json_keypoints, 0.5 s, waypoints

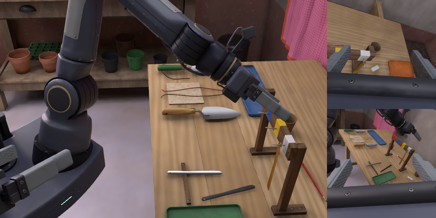R 393 -78 427, -14 97 -21, 91 21 35, 110. L 537 393 324, 82 30 -49, 51 -76 39, 110. Camera 760 -226 773, -53 60 -60, 75 66 0
{"right": {"points": [409.8, -193.8, 452.2, 333.8, -91.3, 403.9, 452.6, -64.2, 449.2]}, "left": {"points": [438.3, 356.9, 382.5, 569.9, 342.9, 349.2, 503.4, 442.3, 298.3]}}

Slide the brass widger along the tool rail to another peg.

{"right": {"points": [409.7, -193.8, 452.2, 333.7, -91.3, 403.9, 452.5, -64.2, 449.3]}, "left": {"points": [442.6, 307.9, 354.1, 556.6, 319.7, 280.0, 465.8, 412.1, 269.1]}}
